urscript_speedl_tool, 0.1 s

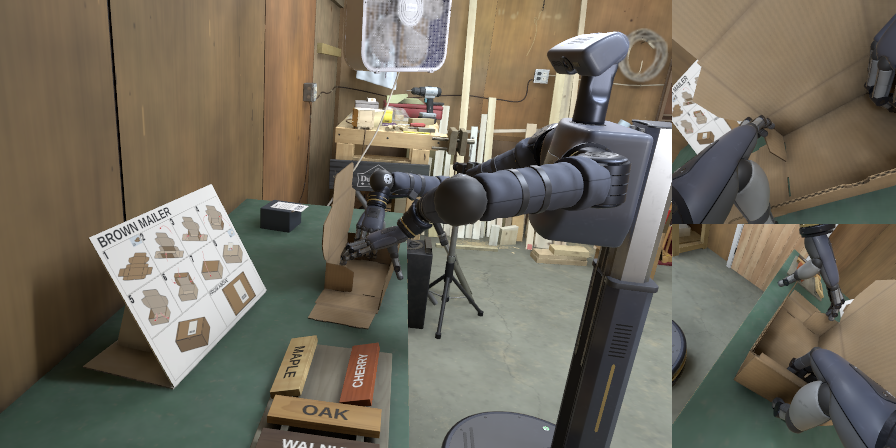R 146 550 1408, 0 100 0, -28 0 -96, 14, tips 16 35 122, 21 63 124, 4 65 124, -12 68 121, -28 65 109. L 129 517 1205, -11 99 2, 99 11 -6, 96, tips -20 18 111, 21 -129 107, 1 -126 108, -13 -131 105, -30 -124 84. Base. Camera 579, 2 31 95, 100 -6 0

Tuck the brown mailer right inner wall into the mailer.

speedl(in_tool([0.000, 0.000, 0.000, 0.00, 0.00, 0.00]), a=5) # right
rq_move(253) # right
set_thumb([0.001, 0.015, -0.010]) # right
set_index([0.004, -0.013, -0.006]) # right
set_middle([0.000, 0.000, 0.000]) # right
set_ring([0.000, 0.000, 0.000]) # right
set_little([0.000, 0.000, 0.000]) # right
speedl(in_tool([0.000, 0.000, 0.000, 0.00, 0.00, 0.00]), a=5) # left
rq_move(0) # left
set_thumb([0.000, 0.000, 0.000]) # left
set_index([0.000, 0.000, 0.000]) # left
set_middle([0.000, 0.000, 0.000]) # left
set_ring([0.000, 0.000, 0.000]) # left
set_little([0.000, 0.000, 0.000]) # left
set_base([0.000, 0.000, 0.00])
